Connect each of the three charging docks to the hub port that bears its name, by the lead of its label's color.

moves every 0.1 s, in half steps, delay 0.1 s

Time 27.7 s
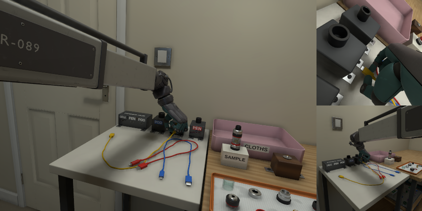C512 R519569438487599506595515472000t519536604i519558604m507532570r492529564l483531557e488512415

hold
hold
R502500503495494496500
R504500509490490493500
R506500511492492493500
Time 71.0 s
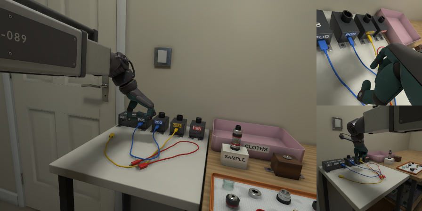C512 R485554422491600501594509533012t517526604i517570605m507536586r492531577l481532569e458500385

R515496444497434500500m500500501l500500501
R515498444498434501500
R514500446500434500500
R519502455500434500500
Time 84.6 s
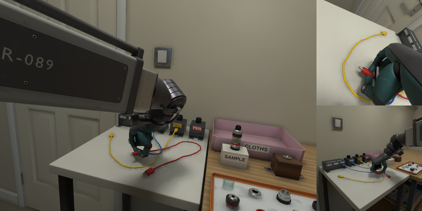C512 R490569388502600498442503581000t518537604i519558604m507532573r492528567l484530559e491513350

R581486511500548500500
R566490515499562498500m500501498l500501499
R554494514499566498500
R546496518500568497500
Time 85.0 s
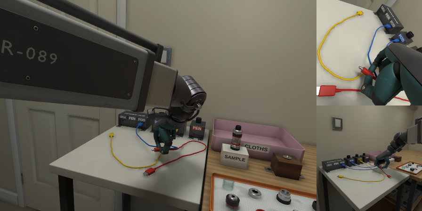C512 R506566390500600497473503596000t518537604i519558604m507532571r492528565l483531557e500511349

R541496517500568497500r500501498
R536498518500568497500
R533498517500568497500
R532498519499570498500
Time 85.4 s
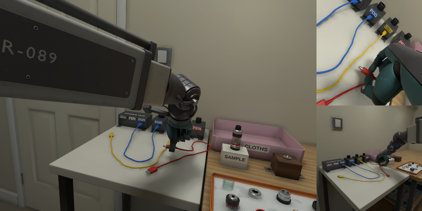C512 R515566393499600497522503598000t518537604i519558604m507533570r492529564l483531556e497510349

R530498520499570498500
R529500521500568497500
R526500521500568497500
R526500521500568497500
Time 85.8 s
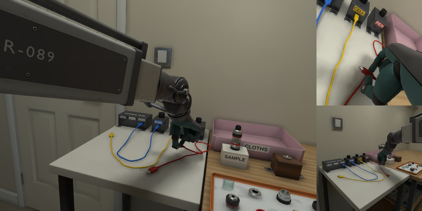C512 R521566397497600497566504575000t518537604i519558604m507533570r492529564l483531556e492510355

R525502523500568497500
R524502525499568498500
R522502526499568498500
R522504526499568498500
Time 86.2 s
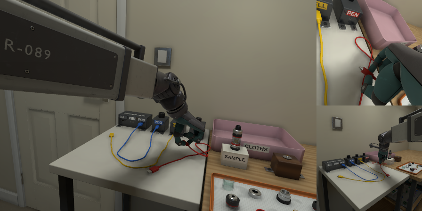C512 R527566401496600499594504534000t518537604i519558604m507533570r492529564l483531556e490510367

R522506529499568498500
R520506530499564498500
R519506531499556498500
R518508534499540498500
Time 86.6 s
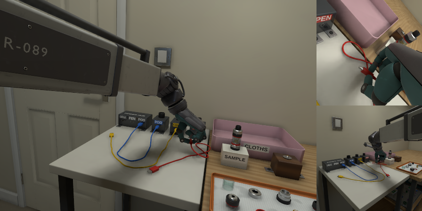C512 R531567407496600501599504486000t518537604i519558604m507533570r492529564l483531556e492511384

R517510535500524500500
R511506524500510500500
R503502510
hold
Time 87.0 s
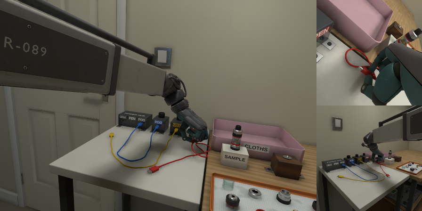C512 R534568413497600501596503471000t518537604i519558604m507533570r492529564l483531556e496513395

hold
R509502526502498499500
R517504552502496496500t501508495i502491495l501500501
R522506569502498496500
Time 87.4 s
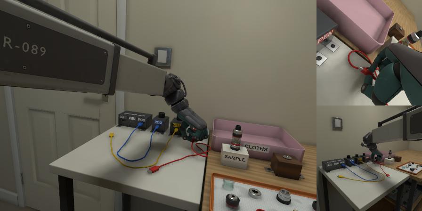C512 R535568416497600502596503472000t518537604i519558604m507533570r492529564l483531556e496513397

R522504569t501509495
R520502555502500499500r499500499
R512500539
R506500521
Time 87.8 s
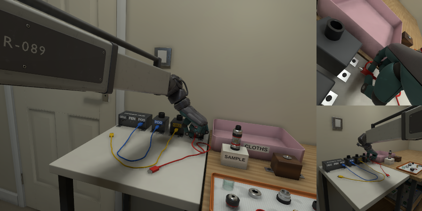C512 R539569429499600502596502472000t518537604i520557604m507533570r492529564l483531556e500515410

hold
hold
hold
hold
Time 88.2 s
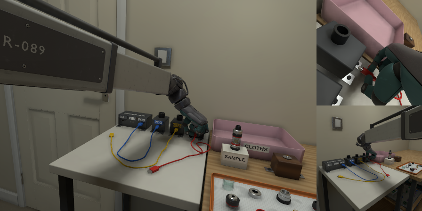C512 R540569431499600503596502472000t518537604i520557604m507533570r492529564l483531556e501515412

hold
R504500505498506501500
R504500509498512501500
R503502510498510501500
R503502510
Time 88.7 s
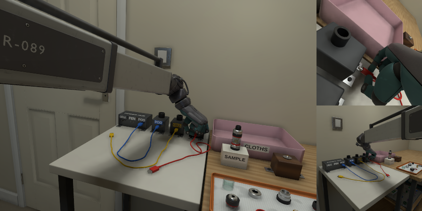C512 R540569432499600502595502468000t518537604i520557604m507533570r492529564l483531556e502515414

R503500508500502500500
R500500507502504499500
R500500507502506499500
R502500509502506499500
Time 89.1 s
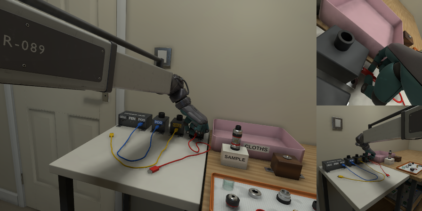C512 R541569433499600502594502465000t518537604i520557604m507533570r492529564l483531556e502515417

R502500509502506499500
R502502509502506499500
R500502507
hold
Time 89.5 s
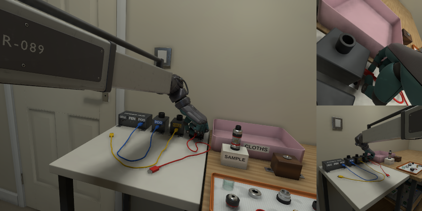C512 R541569435500600504592502461000t517537604i520557604m507533570r492529564l483531556e502515418

R501500504
hold
Rt503510494i501489493
R504500505497496502500t504516489i503484488m500500501l500500502
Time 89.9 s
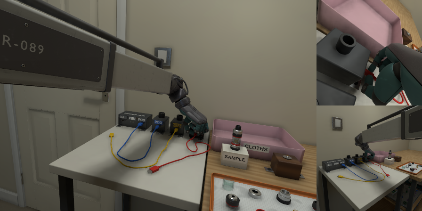C512 R541569435500600504592502460000t517537604i520557604m507533570r492529564l483531556e502516419

R504498505492492503500t504518488i502482486l500500501
R502498509494496502500t504519488i501482486
R501500512i503483487m500500499
R501502512500502500500
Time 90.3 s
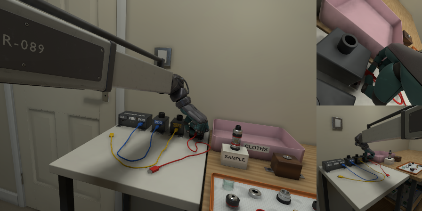C512 R541569435498600501593502463000t517537604i520556603m507533571r492529564l482531557e503515420

R502502513502504499500t505519487
R502502513
R504502515
R504502515
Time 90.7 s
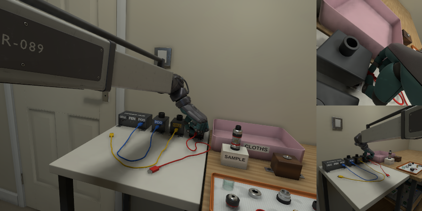C512 R541569436499600501592501460000t516538604i519556603m507533570r492529564l482531557e503515421

R502502516
hold
Rt505518487
hold
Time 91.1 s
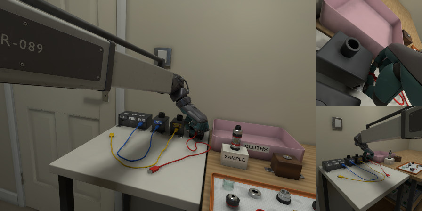C512 R542569436499600502592501460000t515538604i519556603m507533570r492529564l482531557e503515422

hold
R499502506t503510494i502491494r500500499
R497502500t501500500i500499500r499500500
R497502500498500501500t500499500i500501500r499500500
R497500500t500499500r500500499
Rt500498500r500500499
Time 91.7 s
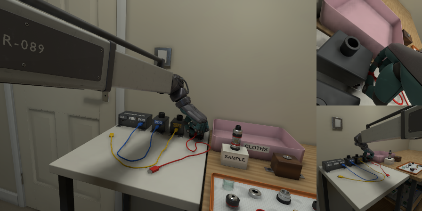C512 R541569436499600502592502460000t515537604i519559604m507533570r491529564l482531557e503515421

R499498498t500498500i500500499
R498490494t500495499i499503500m500500501r500500501l500500501
R496480488t501492501i498509501m500502505r500501506l500500506
R491468474t501491501i498511501m500501510l500500509
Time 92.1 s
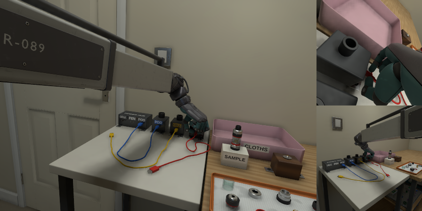C512 R541568435499600501592502460000t515533604i519561604m507533570r492529565l482531557e503514421

R483458461500496500500t502494501i499507501m500500510l500501510
R472456446500482500500t501497499m499502509r500501503l500501505
R464462437501464502500r500501503
R462472436500448503500m500503505r500501503l500501502
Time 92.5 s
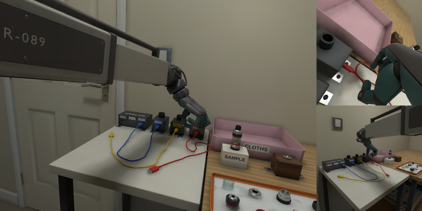C512 R536559426499600501595502469011t517526604i517570605m506534582r492530572l482532566e499507411

R462478441498438501500m500501503r499501503l500501502
R466484445500434500500r499501503l500501502
R467488450501434502500m500500502
R466492453500432503500r500500502l501500501
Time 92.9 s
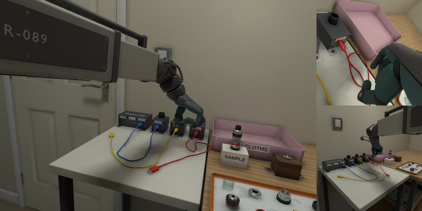C512 R528555413498600500599502514012t517526604i517570605m506536585r491531576l481533568e490502386

R466494453500432503500
R468496454500432503500r500500501l501500501
R470498457500432503500l500500501
R471500459498432501500l500500501
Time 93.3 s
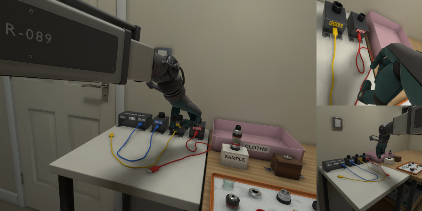C512 R521554403497600498580504561012t517526604i517570605m507536586r491531578l482532569e488500365

R471502459498432501500l500500501
R471502462500432503500
R472504463500432503500l500500501
R473506465497432502500
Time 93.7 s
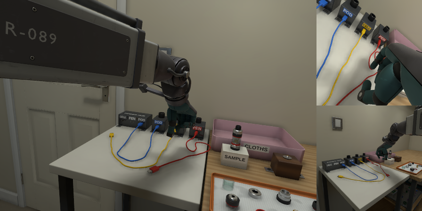C512 R515554394498600496541504591012t517526604i517570605m507536586r491532578l482532569e491500351

R473506465497432502500
R473508468497432502500l501500501
R476510468497432502500
R478512471497430502500
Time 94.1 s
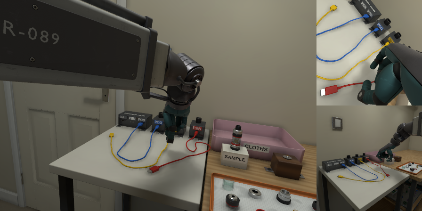C512 R509555386502600495492505600012t517526604i517570605m507536586r491532578l482532570e496500344

R478514474497432502500
R481514479497438502500
R487514482497444502500
R492514489497454502500
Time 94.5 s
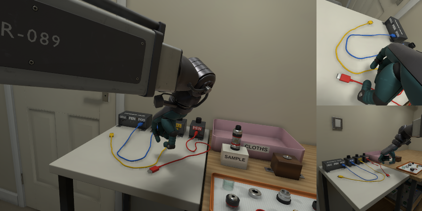C512 R505557380505600495447506585012t517526604i517570605m507536586r491532578l482532570e502502344

R496514495497466502500
R500508500498482501500
R501504502498494501500
hold
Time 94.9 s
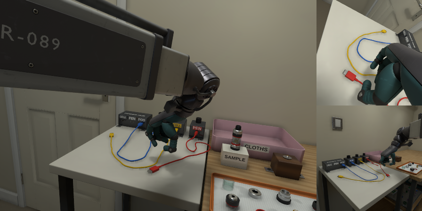C512 R504559379505600495431507572012t517526604i517570605m507536586r491532578l482532570e505504347

hold
R495526494t501501500i500499500
R490552487t501503500i501497499
R492566486t500501500i500499500
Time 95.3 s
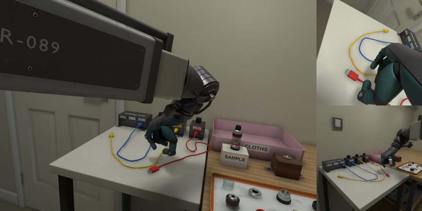C512 R503563378505600495431507572012t517526604i517569605m507536586r491532578l482532570e505506347

R496566491t500503499i500497499m500500499
R496552495t500499500i499500500m500501500
R497534500
R498518501t500499501
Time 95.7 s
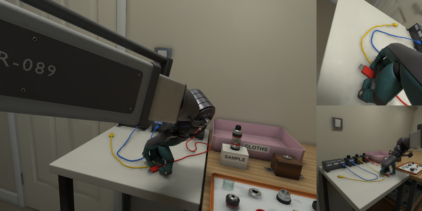C512 R502575376504600495431507572008t517528603i518566603m507536586r491532578l482532570e504517345

Ri499503503
R502510499
Ri499505505
Rt500502500i499504505
R502510499t500505500i499500504
R503512498
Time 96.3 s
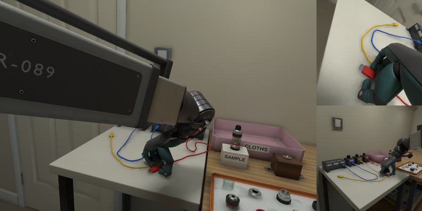C512 R502576376504600495431506572008t517528604i518566602m507537586r491532578l482532570e504518345

Rt500504500i500499503
Rt500503500i500499503
Ri500498503
hold
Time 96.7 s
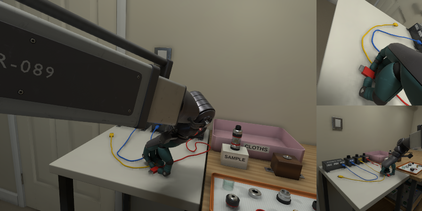C512 R502576376504600495431506572002t517533604i519563602m507537586r491532578l482532570e504518345

Rt500499500i499502503m500499500
R503508500t501502499i500500502m500498497r500499497l501500498
R503500500t501504498i500498501m500498496r500499496l502499496
R503490500m500498496
R498476507500506500500t500506498i500495500m500498496r500499496l502499496
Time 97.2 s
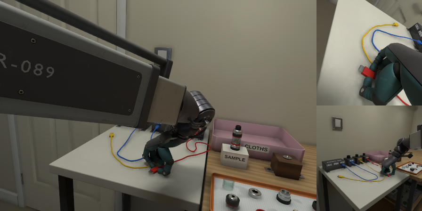C512 R502575376504600495431507572000t518533603i519562602m507535584r491531577l482532568e504517345

R489468516500516500500i501494498m500498496r500499496l501499496
R479470526500532500500t500506498m500499496r500499496l501499496
R474476535500550500500t501507497i501494497m500499496r500499496l501499496
R469482546502562499500m500499496r500499496l501500497
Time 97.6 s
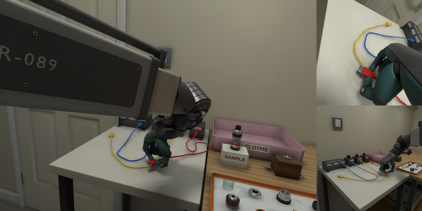C512 R500570379504600494440507580000t517534604i519561604m507533580r491530573l483530563e500513345

R468486554502566499500m500499496r500499496l501500497
R474490565502568499500m500499496r500499496
R480492576502570499500m500499496r500499496l500501498
R477494575502570499500
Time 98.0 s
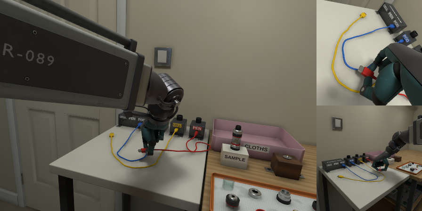C512 R494567390501600493484507598000t517534604i519561604m507532575r492529569l484530559e486510347

R468494570502570499500m500500497r500500496
R458496557502570499500
R452498546503570498500
R449500532502570496500
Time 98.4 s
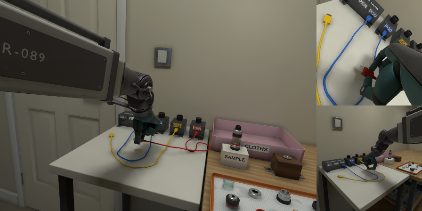C512 R487565404497600494535507593000t517534604i519561604m507532571r492528566l483531557e470508358

R448500524502570499500
R453500534502570499500
R459502546502572499500
R466502554500572497500
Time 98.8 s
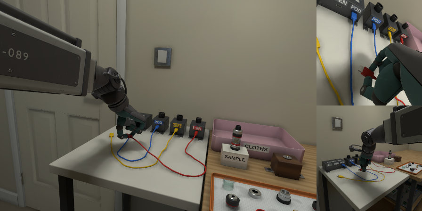C512 R476565410496600497576505564000t517534604i519561604m507532571r492528566l483531557e452509368

R467504555499570498500t500506498m500501499r500501497
R468506557500570500500
R471506557500568500500
R476508554500564500500
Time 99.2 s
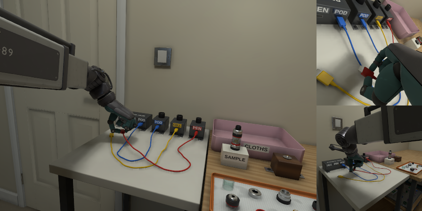C512 R468566422496600499598504517000t517534604i519561604m507532570r492529565l483531557e440510389

R480508550499558498500
R488510544499542498500
R495508536500526500500
R500506520
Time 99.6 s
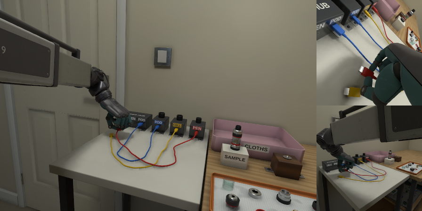C512 R463568432497600501597503476000t517534605i519561604m507533570r492529564l483531557e435513410

R502502506501504502500
hold
hold
hold
